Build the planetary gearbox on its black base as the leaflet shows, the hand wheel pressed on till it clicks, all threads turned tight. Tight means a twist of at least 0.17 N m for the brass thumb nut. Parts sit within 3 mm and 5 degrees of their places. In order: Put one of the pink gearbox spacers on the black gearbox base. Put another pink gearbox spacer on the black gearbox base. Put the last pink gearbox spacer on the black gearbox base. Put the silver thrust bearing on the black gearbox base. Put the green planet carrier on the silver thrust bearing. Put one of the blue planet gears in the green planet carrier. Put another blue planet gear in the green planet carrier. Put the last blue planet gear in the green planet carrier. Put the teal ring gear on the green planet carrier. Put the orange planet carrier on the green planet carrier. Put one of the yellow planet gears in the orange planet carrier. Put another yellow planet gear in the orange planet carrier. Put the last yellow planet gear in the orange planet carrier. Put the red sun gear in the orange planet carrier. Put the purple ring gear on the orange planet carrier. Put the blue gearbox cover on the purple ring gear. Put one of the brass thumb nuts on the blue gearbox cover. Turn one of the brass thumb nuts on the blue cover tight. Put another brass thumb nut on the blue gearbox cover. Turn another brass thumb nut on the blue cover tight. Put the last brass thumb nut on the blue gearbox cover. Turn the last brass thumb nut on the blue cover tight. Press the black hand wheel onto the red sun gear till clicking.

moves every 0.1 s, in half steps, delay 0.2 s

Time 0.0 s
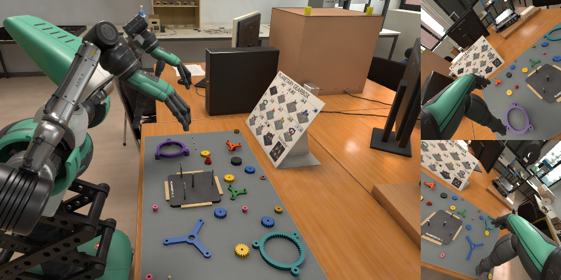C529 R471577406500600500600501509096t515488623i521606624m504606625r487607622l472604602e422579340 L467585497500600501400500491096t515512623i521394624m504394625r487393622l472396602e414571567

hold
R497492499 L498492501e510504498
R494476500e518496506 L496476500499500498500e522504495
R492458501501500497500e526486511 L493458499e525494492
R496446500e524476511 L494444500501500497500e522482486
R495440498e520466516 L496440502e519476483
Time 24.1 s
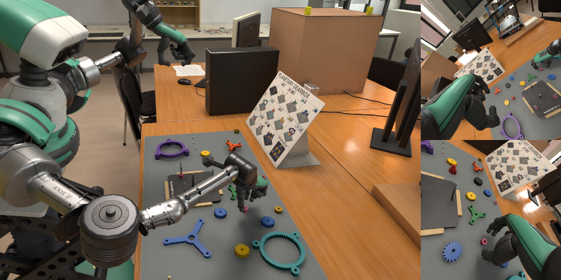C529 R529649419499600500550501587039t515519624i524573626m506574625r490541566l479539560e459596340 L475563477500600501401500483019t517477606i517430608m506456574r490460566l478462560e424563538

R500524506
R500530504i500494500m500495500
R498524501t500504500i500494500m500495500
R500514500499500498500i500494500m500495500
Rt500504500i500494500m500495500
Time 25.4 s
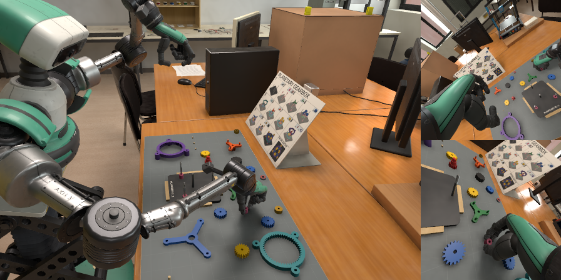C529 R529655420500600499550501586008t515531625i524553626m506557626r490541566l479539560e459598341 L475563477500600501401500483019t517477606i517430608m506456574r490460566l478462560e424563538

R499484498t501511497r500500497l500500497
R497464503l501500497e505480496
R487442516i499495498m500496498r500500497
R474430531500498500500i498494498m500495498r500500497l501501498
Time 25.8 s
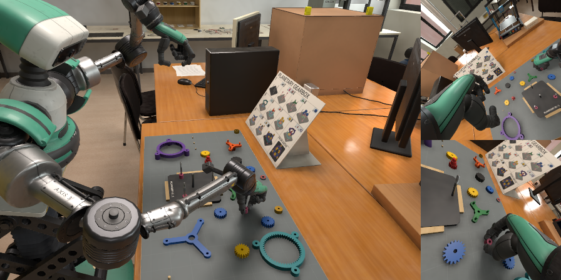C529 R529654420500600499550501586007t515532624i524553625m506556625r490541565l479539558e458598341 L475563477500600501401500483019t517477606i517430608m506456574r490460566l478462560e424563538

R458428550l500500498
R447436564r500500497l500500498
R438450574l500500498
R435464577t501510497i499494498r500501497l500501498e515482526
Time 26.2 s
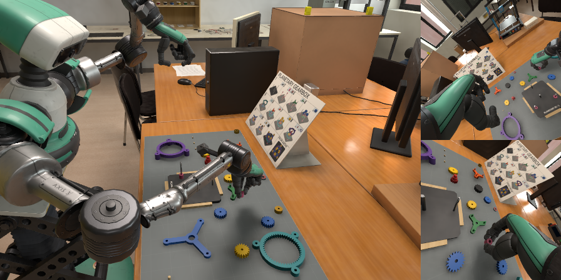C529 R524641426500600499550501587007t515533624i524553626m506556625r490540561l479540555e460592340 L475563477500600501401500483019t517477606i517430608m506456574r490460566l478462560e424563538

R435480577501500502500t501511497i499493498m500495498l500501498
R439492571r500501498l500501498
R455506552t501511497r500501498
R474510531l500501499
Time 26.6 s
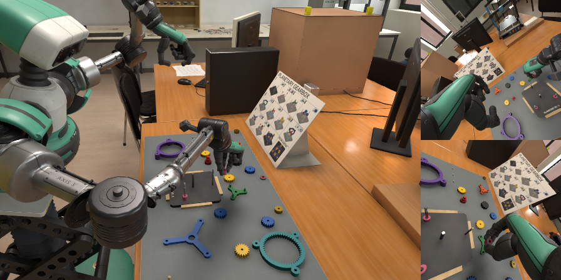C529 R511633441500600499550501587006t515533624i524553626m506556625r490541558l478540553e462589345 L475563477500600501401500483019t517477606i517430608m506456574r490460566l478462560e424563538

R488508514
hold
hold
hold
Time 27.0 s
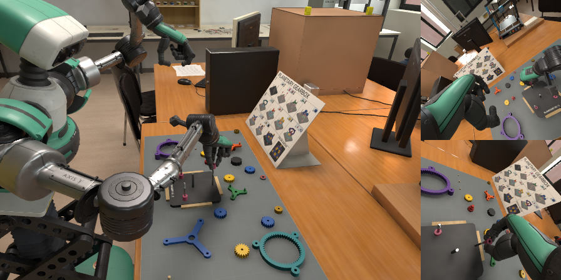C529 R504635449500600499550501587006t515533624i525552626m506556625r490542556l478542551e464590349 L475563478500600501401500483019t517477606i517430608m506456574r490460566l478462560e424563538

R500504500506500500500
R500508500512500502500
R500510500
R500510500
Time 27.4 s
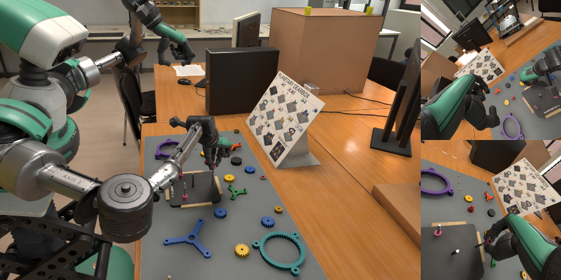C529 R504635449500600502550498587006t515533624i525552626m506556625r490542556l478542551e464591349 L475563478500600501401500483019t517477606i517430608m506456574r490460566l478462560e424563538

hold
hold
hold
hold
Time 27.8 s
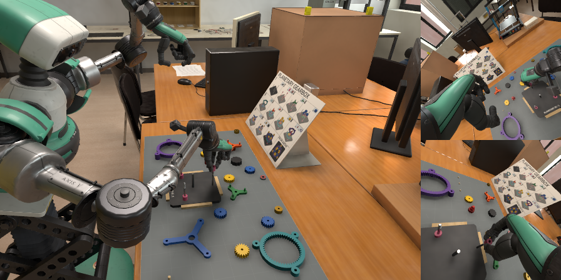C529 R504637450499600505550497587006t515533624i525552626m506556625r490542556l478542551e463592348 L475563477500600501401500483019t517477606i517430608m506456574r490460566l478462560e424563538

hold
R500520500502500499500
R497540499
R499554498502500499500
R500556500e496518500
R500552500
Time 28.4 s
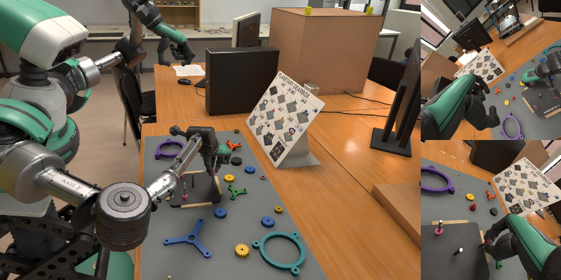C529 R504643450499600505550496587006t515533624i525552626m506556625r490542556l478542551e462594347 L475563477500600501401500483019t517477606i517430608m506456574r490460566l478462560e424563538

R498542501
R498524501
Rt503511497m499494497r499501500
hold
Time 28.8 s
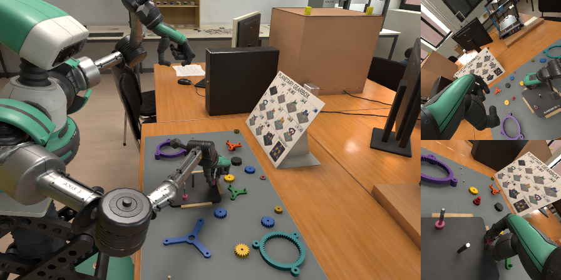C529 R504653450499600506550495587006t515533624i525552626m506556625r490542556l478542551e462598348 L475563478500600501401500483019t517477606i517430608m506456574r490460566l478462560e424563538

hold
R500498500t501506499i499497499m500498499 L512512497500502500500e497502503
Rt499500500i500499500m501501500r501500500 L526526495500504500500e492496506
Rt499499500i500501500m501502500 L546546491500506500500e487494510
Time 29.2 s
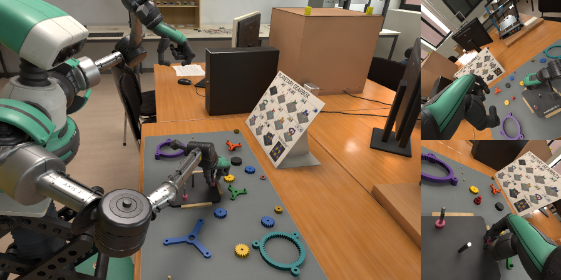C529 R504653450499600506550495587006t516533624i525552626m506556625r489543556l478542551e461599348 L475563477500600501401500483019t517477606i517430608m506456574r490460566l478462560e424563538

R500496500t500499499i500502499m500502500 L563562489499508498500e497506503
R500482500t500498499m500502500 L574574486499508498500
R500464500t500498500i500503500m500503500 L578578484498510496500
R499436498t500492500i499512500m500509500r499499502l501498502 L581582485498510496500
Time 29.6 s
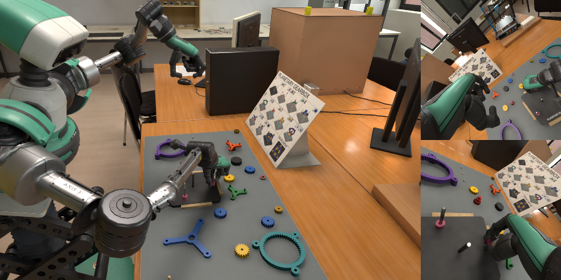C529 R504652450499600506550495587010t515531624i525554626m506558625r490543556l478542551e461599348 L485574476500600501401500488019t517477606i517430608m506456574r490460566l478462560e423563539

R502414495t500488500i500518500m500513500r500498506l500499503 L581582485499510498500
R510416476500498500500t500484500i500520500m500516500r500500505l500498506 L580580484499510498500
R519436453498496501500t500483500i499519500m500517500r500499503e494466470 L580580484498510496500
R529462429496496500500t500487500i499514500m500514500r500500502l500500502 L580582484498510496500
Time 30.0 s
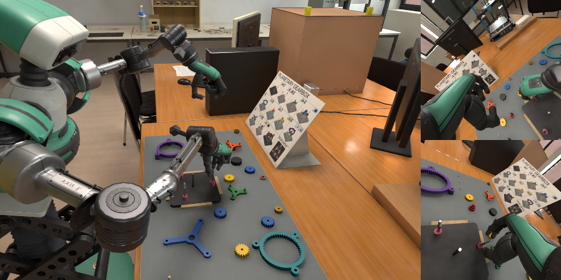C529 R505638449500600506550495587033t515521624i525569625m506569625r490541560l478540554e462594347 L502591473500600501400500496019t517477606i517430608m506456574r490460566l478462560e428571536

R534482421496494500500t500494500r500500502l501500502 L581582485500510496500
R534494416496494502500t500499500r500500502 L581580485500510496500
R534496416496494502500r500500502 L580580484499510498500
R536494415497494499500r500500502l500500501 L580582484499510498500
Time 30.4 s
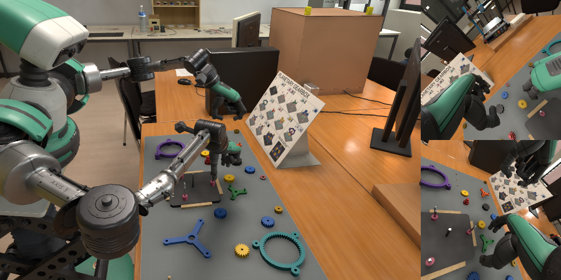C529 R511631434499600504547497588063t514507624i524585626m506585625r490541563l478539558e460589339 L519608470502600501400501503019t517477606i517430608m506456574r490460566l478462560e434579530

R534496416496494500500r500500502l500500501e478490468 L580584484498510496500
R534496416496496500500r500499501 L580582484498510496500
R532496421496496500500 L578580484498510496500
R526498437 L572580485498510496500
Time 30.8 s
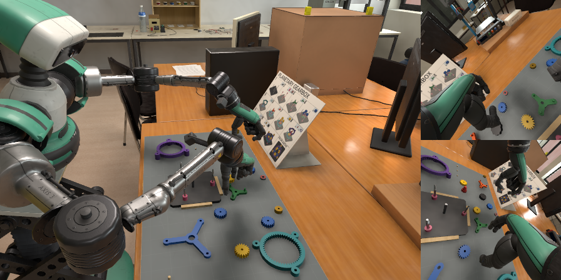C529 R518630416499600501543499590063t514507624i524586626m506586625r490541566l479539559e455589332 L535625467502600500401502511019t517477606i517430608m506456574r490460566l478462560e440586520

R518498455498496501500 L564574486500508496500
R509498479 L542560491501506497500
R501498493 L520546496
L506524500499500498500
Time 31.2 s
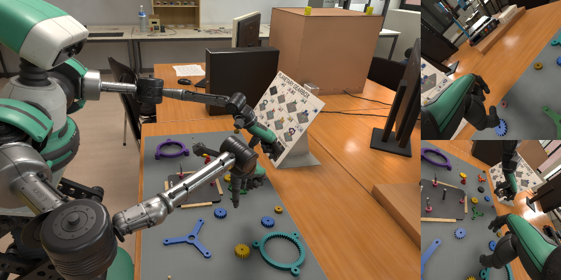C529 R523630404499600500540501591063t514507624i524586626m506586625r490540566l479539559e452588328 L550641464503600500402503517019t517477606i517430608m506456574r490460566l478462560e446591505

L502508499
hold
L499500498l500499500
hold
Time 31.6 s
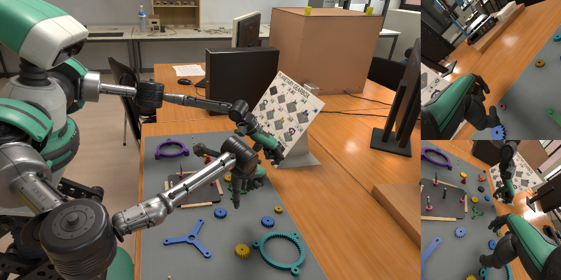C529 R523630404499600499540501592063t514507624i524586626m506586625r490540566l479539559e452588328 L551645464503600500402503518019t517477606i517430608m506456574r490460566l478462560e447593500

hold
L498516505
L497532508502502499500
L497542508
